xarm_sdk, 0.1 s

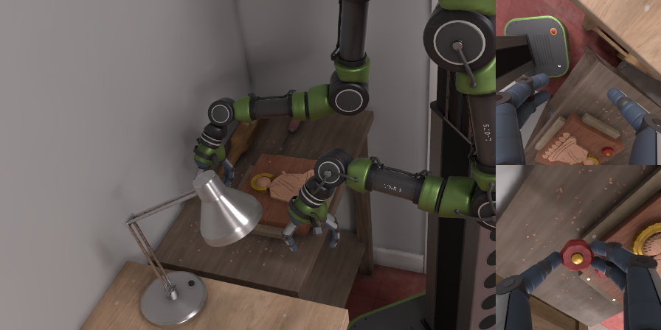R 483 -360 104, -2 2 -100, -98 -20 1, 35, tips 0 -29 145, 12 23 146, -12 23 146. L 336 28 160, -1 -1 -100, 99 -17 -1, 75, tips 0 47 145, 12 -45 147, -12 -45 146. Base. Camera 631 1034 1275, -14 -77 -63, -94 30 -16
right.set_servo_cartesian([482.9, -360.1, 103.8, 179.3, 1.1, -78.3])
right.set_gripper_position(236)
right.move_thumb(0.0, -29.2, 144.9)
right.move_index(11.5, 23.0, 146.3)
right.move_middle(-11.5, 22.8, 146.2)
left.set_servo_cartesian([335.8, 27.5, 159.8, -179.6, 0.6, 80.3])
left.set_gripper_position(503)
left.move_thumb(0.0, 46.7, 145.2)
left.move_index(11.5, -44.9, 146.7)
left.move_middle(-11.5, -45.1, 146.5)
base.move(0.0, 0.0, 0.0)

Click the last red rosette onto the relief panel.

right.set_servo_cartesian([419.0, -391.4, 109.1, 179.0, 1.1, -78.3])
right.set_gripper_position(138)
right.move_thumb(0.0, -15.2, 141.5)
right.move_index(11.5, 12.1, 143.3)
right.move_middle(-11.5, 12.9, 143.4)
left.set_servo_cartesian([336.1, 27.8, 159.7, -179.6, 0.6, 80.3])
left.set_gripper_position(502)
left.move_thumb(0.0, 46.4, 145.2)
left.move_index(11.5, -45.0, 146.6)
left.move_middle(-11.5, -45.6, 145.8)
base.move(0.1, 0.1, 0.0)
